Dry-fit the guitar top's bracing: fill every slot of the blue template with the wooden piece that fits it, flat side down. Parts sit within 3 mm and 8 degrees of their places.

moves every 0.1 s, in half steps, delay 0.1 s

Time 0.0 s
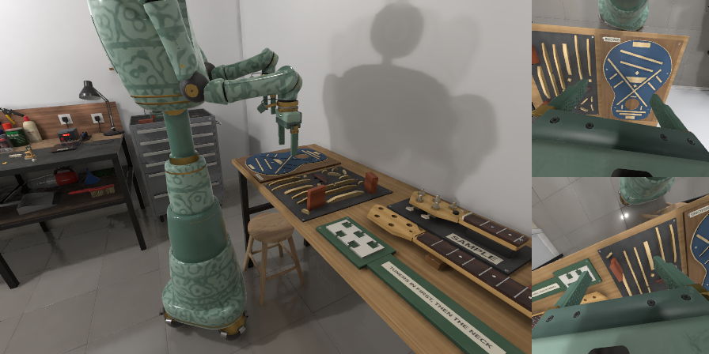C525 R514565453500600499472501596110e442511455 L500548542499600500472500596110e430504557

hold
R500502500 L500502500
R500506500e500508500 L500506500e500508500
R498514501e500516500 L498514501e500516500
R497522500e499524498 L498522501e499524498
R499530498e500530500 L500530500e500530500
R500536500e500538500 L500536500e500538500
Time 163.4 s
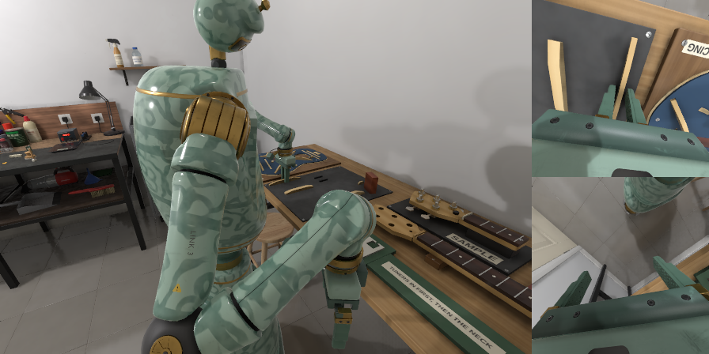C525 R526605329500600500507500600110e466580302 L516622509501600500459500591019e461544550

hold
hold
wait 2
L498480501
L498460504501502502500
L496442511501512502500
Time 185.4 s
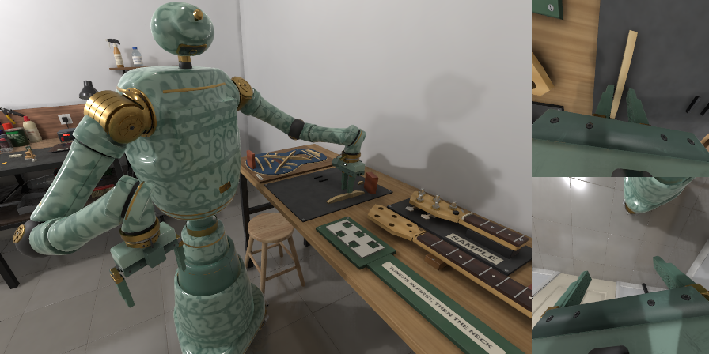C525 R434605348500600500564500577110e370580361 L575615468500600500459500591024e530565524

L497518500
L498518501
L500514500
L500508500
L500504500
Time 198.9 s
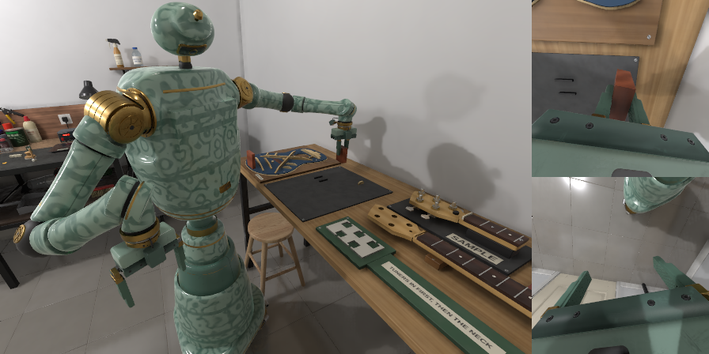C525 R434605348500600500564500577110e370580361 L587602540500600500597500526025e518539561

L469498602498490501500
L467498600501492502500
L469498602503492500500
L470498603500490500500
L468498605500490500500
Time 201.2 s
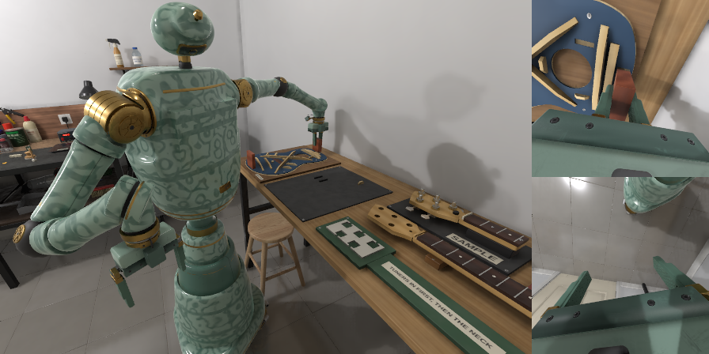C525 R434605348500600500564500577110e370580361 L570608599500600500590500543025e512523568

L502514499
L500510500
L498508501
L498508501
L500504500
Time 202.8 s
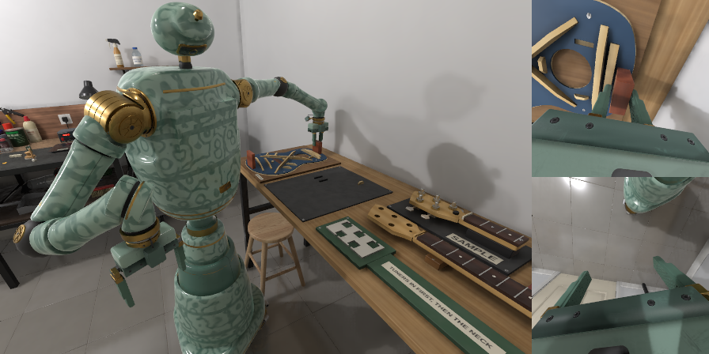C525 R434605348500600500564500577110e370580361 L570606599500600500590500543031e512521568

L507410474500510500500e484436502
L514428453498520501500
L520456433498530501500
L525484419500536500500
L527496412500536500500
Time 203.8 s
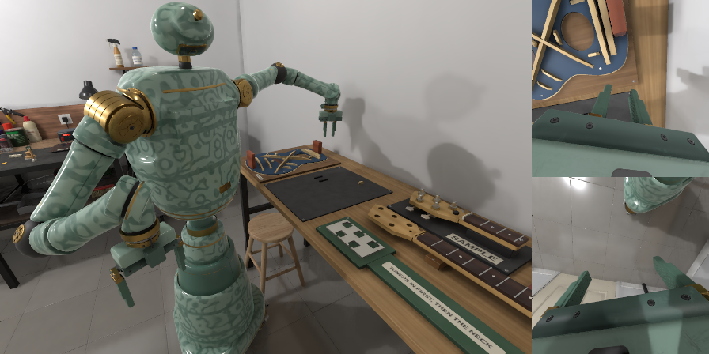C525 R434605348500600500564500577110e370580361 L579587567500600501600500497031e511508567

Re500500500 L524500417498534501500e514592499
L524500422499534498500e512646493
L527500422499534498500
L531498411500536497500
L530496407502538499500
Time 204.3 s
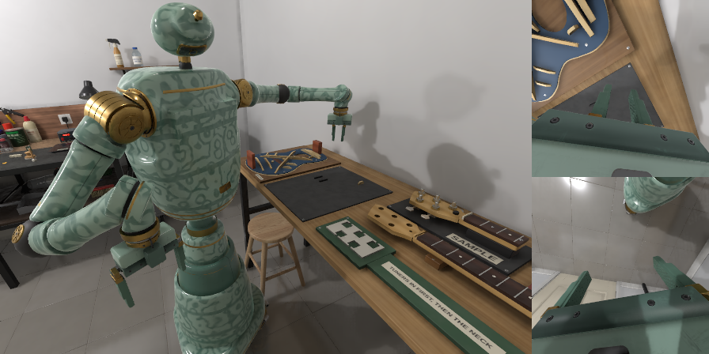C525 R434605348500600500564500577110e370580361 L585587546499600500594500466031e516534564

L527496409500538500500
L527498412499538498500
L527500415499536498500
L525500413500536500500
L525504413500536500500
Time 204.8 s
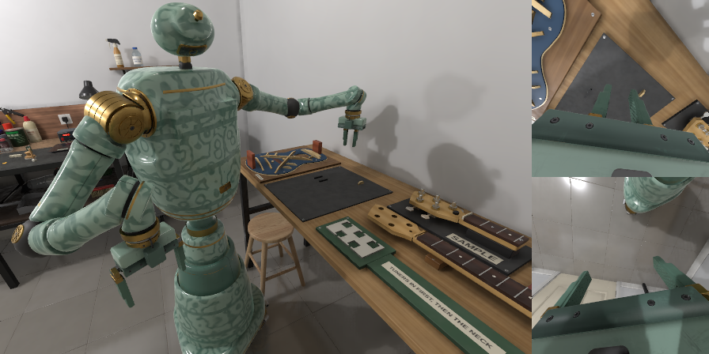C525 R434605348500600500564500577110e370580361 L593587523500600500577500437031e527547549

L525516413500536500500
L524534422499532498500
L519562437499528498500
L512582454499520498487
L507588474499512498500
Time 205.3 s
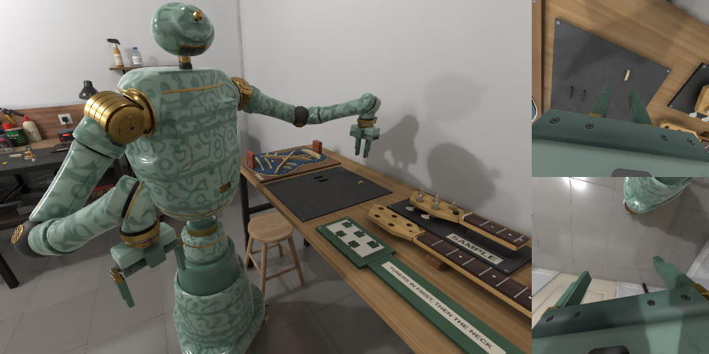C525 R434605347500600500564500577110e370580361 L599594502500600500555500416031e535554531

L504582486
L502570496502502499500
L500552500
L500532500
L500518500
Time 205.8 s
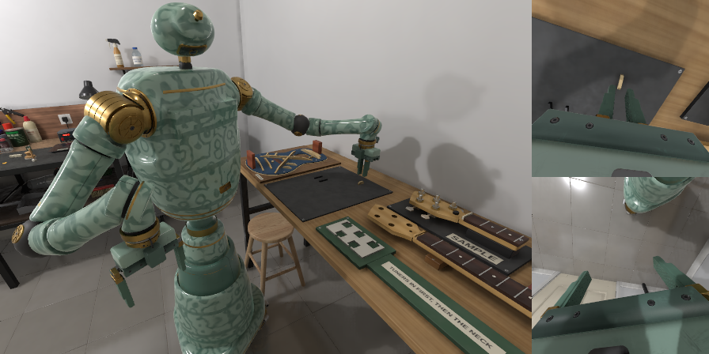C525 R434605348500600500564500577110e370580361 L600614498499600501549501413018e533561524

hold
hold
hold
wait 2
L498508501
L500518503
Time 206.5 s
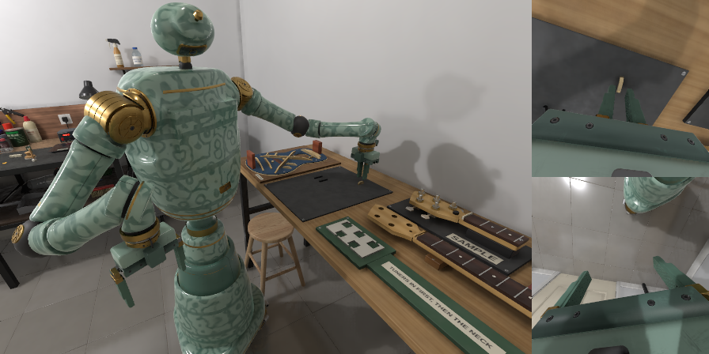C525 R434605348500600500564500577110e370580361 L600616498500600500550500413018e533562524

L500526503
L498526501
L499520498
L500510500
hold
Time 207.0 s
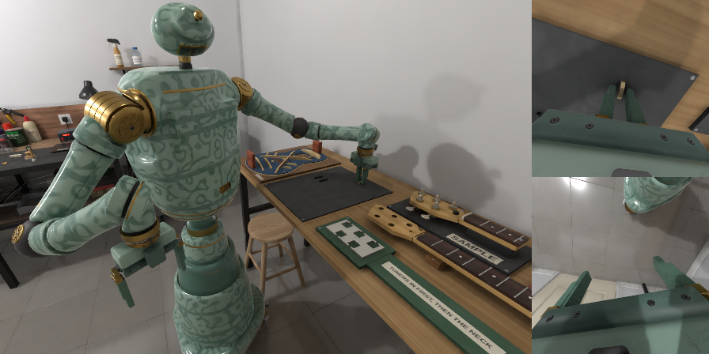C525 R434605348500600500564500577110e370580361 L600622498500600501550501413018e532563523

hold
L500500500500500500482
hold
hold
hold
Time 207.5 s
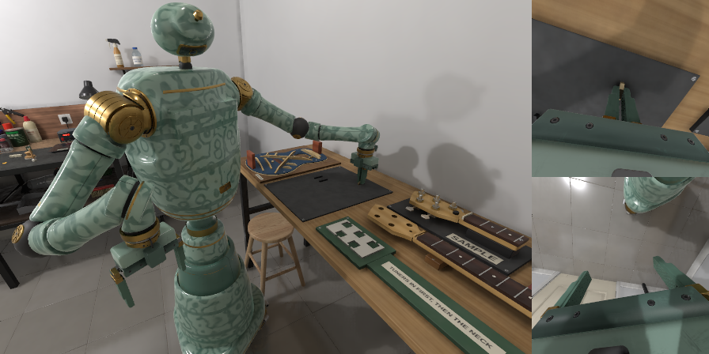C525 R434605348500600500564500577110e370580361 L600622498500600500550500413006e532563522

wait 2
L498480501
L498458504500498500500
L493442513499488498500
L484440525498478501500
L479454537498470501500
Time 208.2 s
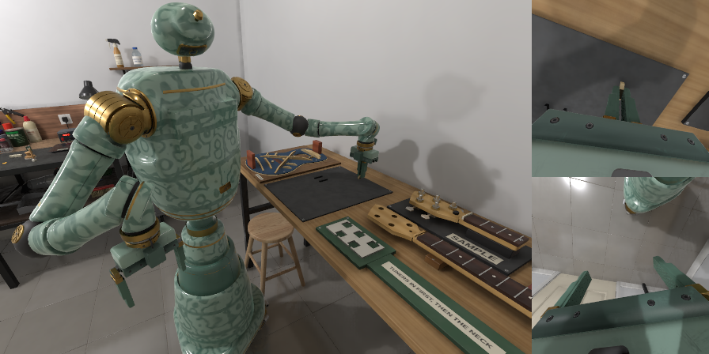C525 R434605347500600500564500577110e370580361 L600614500501600500554500416006e532562526

L477476544500466503500
L475492546501462502500e478500540
L475498546500462500500
L475500546500462500500
L475500546498462501500
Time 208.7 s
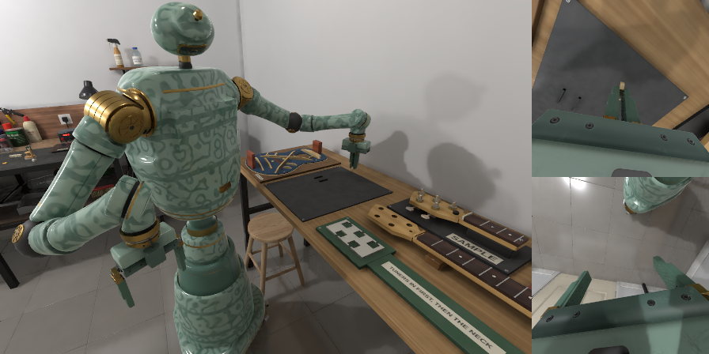C525 R434605348500600500564500577110e370580361 L594609511501600500578499437006e527560538

L475500546498462501500
L475500546500462500500
L475500546501462502500
L475500546500462503500
L475500546498462501500
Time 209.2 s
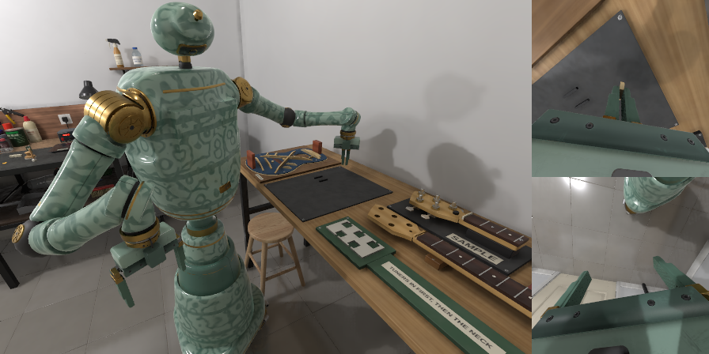C525 R434605348500600500564500577110e370580361 L587609523500600500595500468006e521557549

L476500547500460500500
L475500546500462500500
L475500546500462500500
L475500546500462500500e473472534
L475500548501462502500
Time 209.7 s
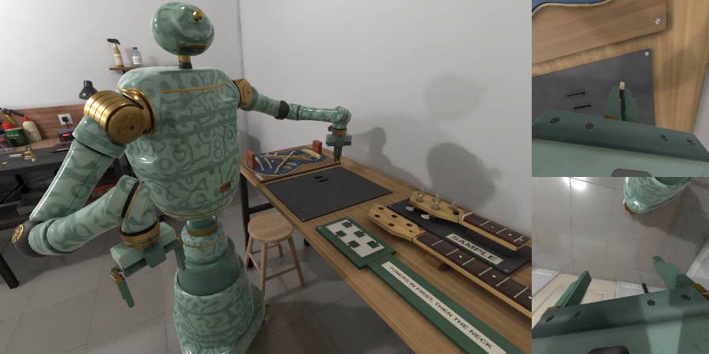C525 R434605348500600500564500577110e370580361 L581609535501600500600499503006e514550560

L473500547500462503500
L475498546498462501500
L477498544500462500500
L475500546501462502500
L475500546501462502500
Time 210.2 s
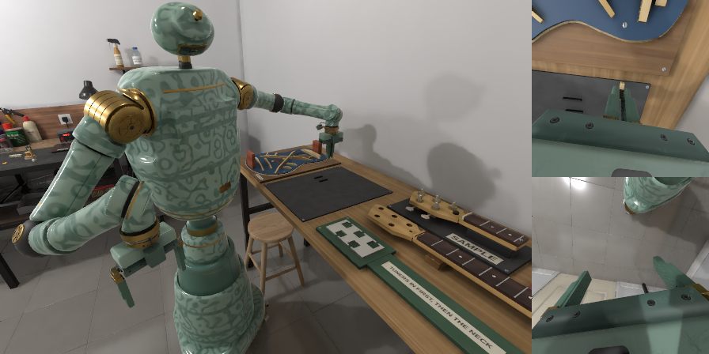C525 R434605348500600500564500577110e370580361 L575609547500600500593500537006e507542568

L475500546500462500500
L473500547502462499500
L475500546503462500500
L476500547501462502500
L476500547501462502500
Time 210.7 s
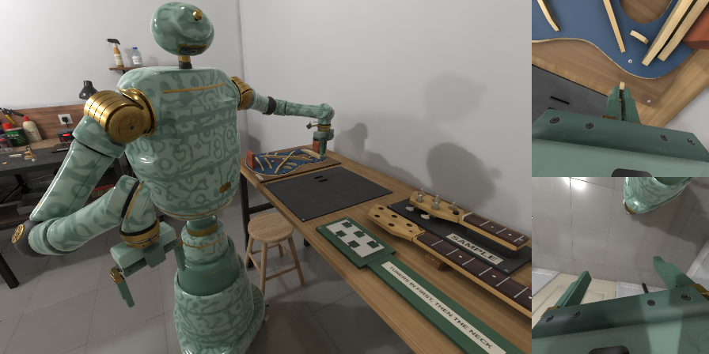C525 R434605348500600500564500577110e370580361 L569609559500600500575500566006e498545571

L475500546500462500500
L477498544500464500500
L477500544500462500500
L475500546501462502500
L475500546501462502500
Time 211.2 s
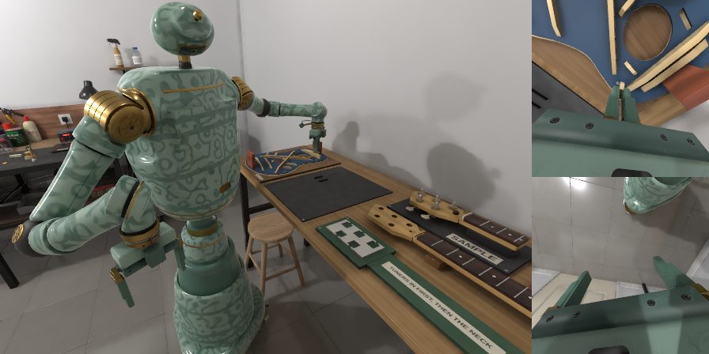C525 R434605348500600500564500577110e370580361 L562609571500600500548500588006e491548573

L475500546500462500500
L477500544500462500500
L475500546500462500500
L477500544501462502500
L477500544503462500500
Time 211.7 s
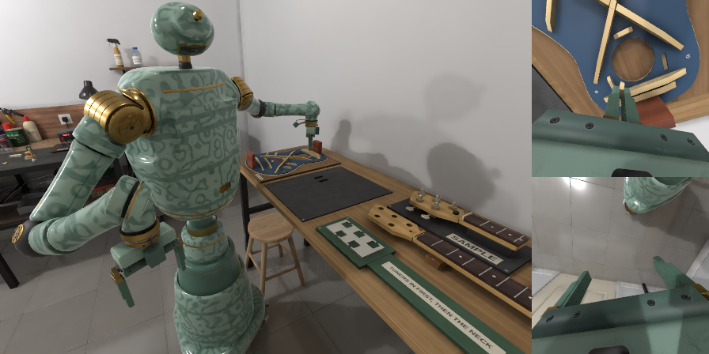C525 R434605348500600500564500577110e370580361 L556609583500600499515501599006e485549574

L475500546502462499500
L475500546500462500500
L475500546500462500500
L477500544501464502500
L480502542500466500500
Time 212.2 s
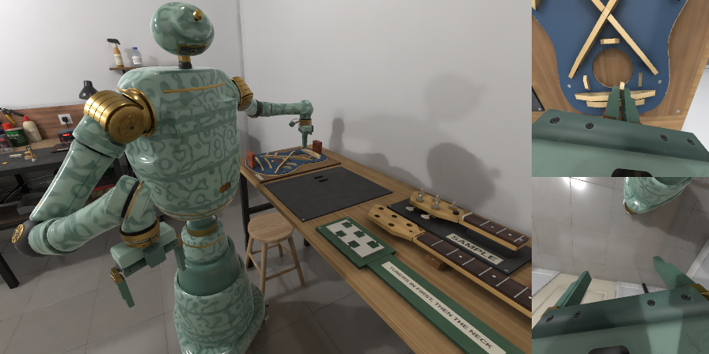C525 R434605348500600500564500577110e370580361 L550609595500600500481500598006e480549575

L482504538500468500500
L482510529500474500500
L487514523503482500500
L493514513503490500500
L497514505500494500500
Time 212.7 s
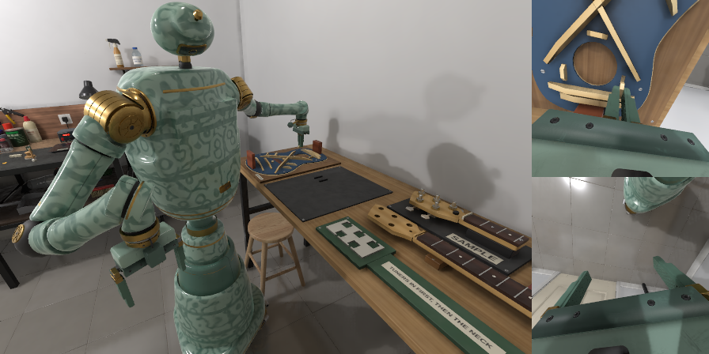C525 R434605348500600500564500577110e370580361 L546611603500600500459500591006e479549575

L498508501
hold
L500500500
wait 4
L500504500
L500512500500500497500
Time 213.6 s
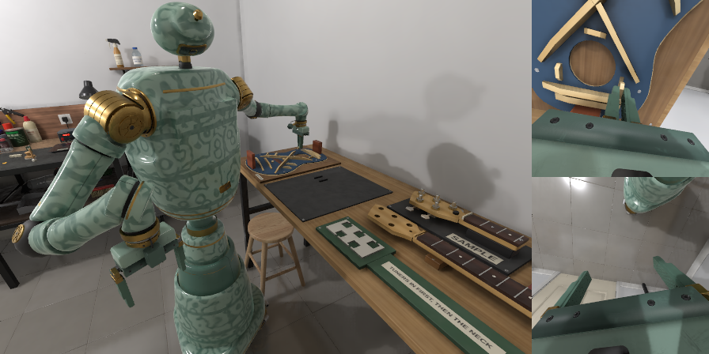C525 R434605348500600500564500577110e370580361 L545613603500600500457500590006e479550575

L500522500
L499530498
L500524500
L500516500
L500508500
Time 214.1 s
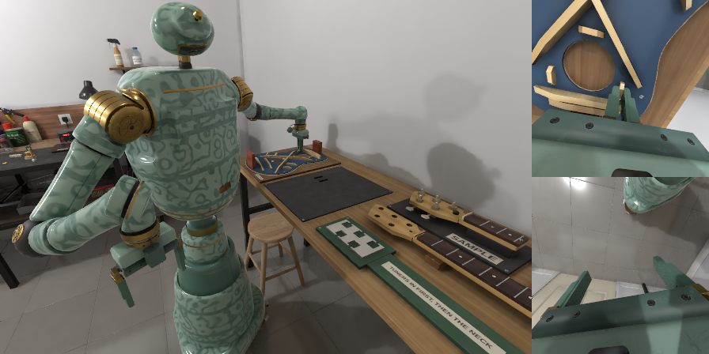C525 R434605348500600500564500577110e370580361 L545619603501600500457500590006e479552574

L500508500
hold
hold
L500502500500500500510
L500502500500500500507
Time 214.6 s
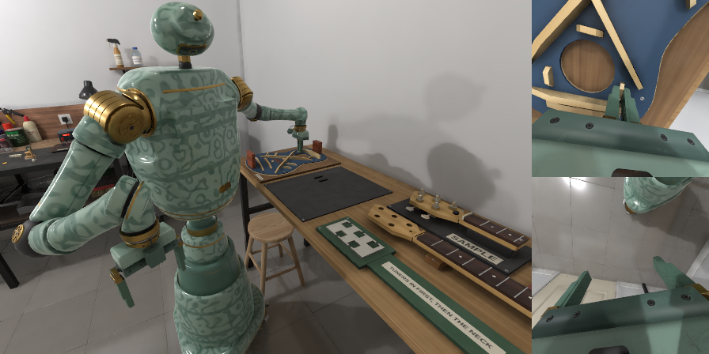C525 R434605348500600500564500577110e370580361 L545620603501600500457500590006e480553574

hold
hold
L500494500
L500478500
L499456498500500503500
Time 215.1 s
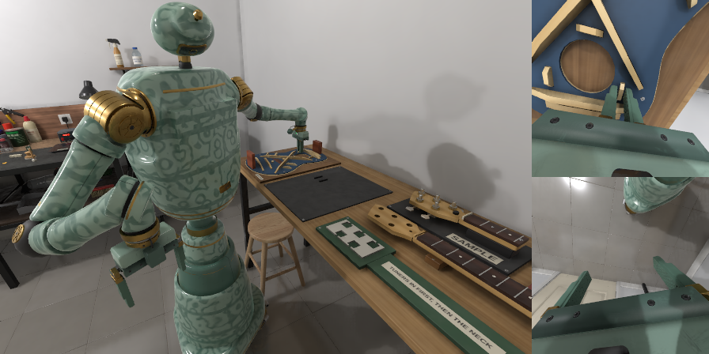C525 R434605348500600500564500577110e370580361 L545620603501600500457500590013e480553574

L498434491500496503500
L499420480500490500500e483478511
L498412466500484500500e481492505
L498410453500478500540e486500501
L498412443498474501540e491496502
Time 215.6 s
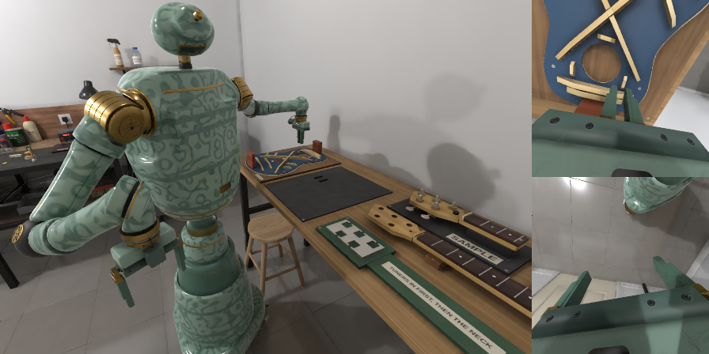C525 R434605348500600500564500577110e370580361 L545603599500600500451500587013e476548576

L499416437498472501533e497486505
L499418434498470501500e499476508
L499418434498470501500e505470509
L499420434498470501500e509458511
L499420434498470501500e512450511
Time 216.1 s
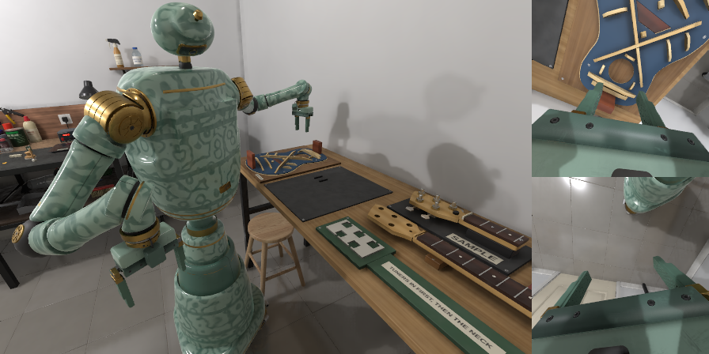C525 R434605348500600500564500577110e370580361 L545581583501600500431500573059e475544577

L499424437498470501500e513450510
L499430444498474501500e516452508
L498444453498478501500e518466503
L498456463498484501500e514480502
L500472477500490500500e513488500
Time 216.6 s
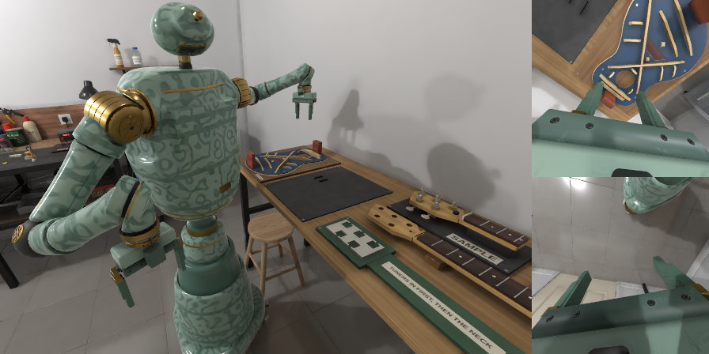C525 R434605347500600500564500577110e370580361 L545562568500600500416500554059e478533580

L502482486500494500500e510492500
Le503496500
hold
hold
hold
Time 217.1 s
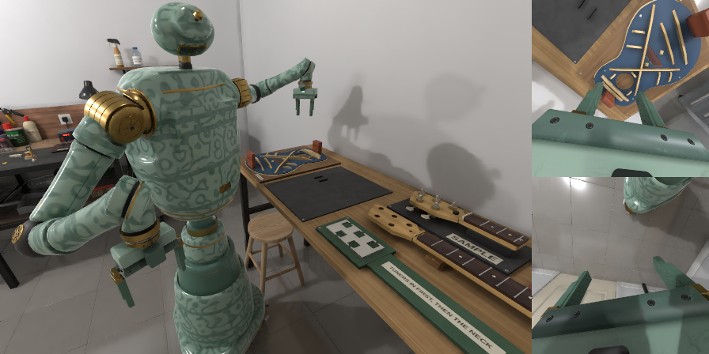C525 R434605348500600500564500577110e370580361 L545558565500600500413500550059e479531580

hold
hold
hold
hold
hold
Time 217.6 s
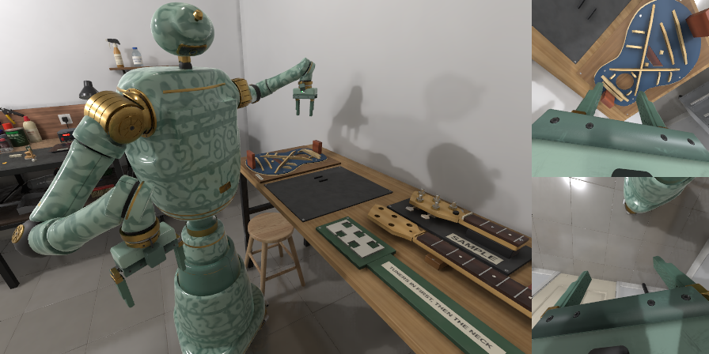C525 R434605348500600500564500577110e370580361 L545558565500600500413500550059e479531580

L499498498
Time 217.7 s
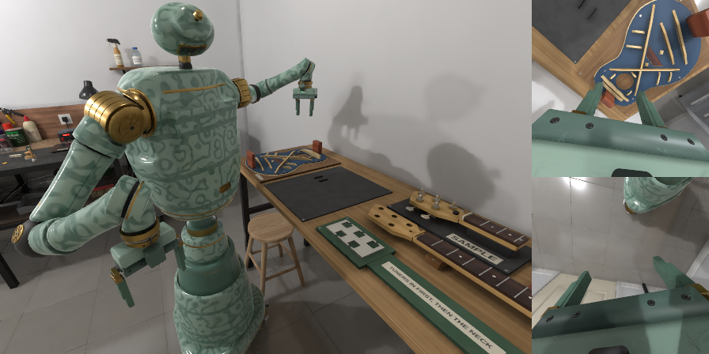C525 R434605348500600500564500577110e370580361 L545558565500600500413500550059e479531580

done
